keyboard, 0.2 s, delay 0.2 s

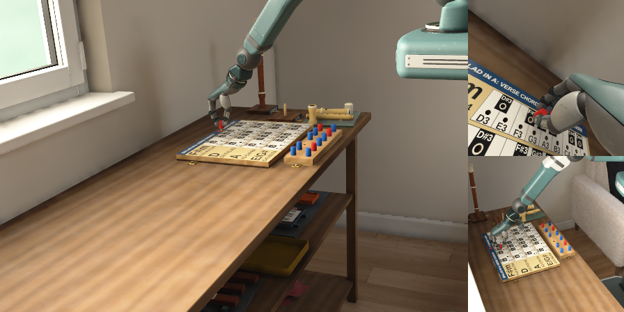R -72 470 1797, 0 100 0, -79 0 61, 7, tips 16 35 124, 24 57 126, 7 58 125. Base. Camera 1318, -2 31 95, 100 7 0

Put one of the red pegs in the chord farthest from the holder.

> f1 x7
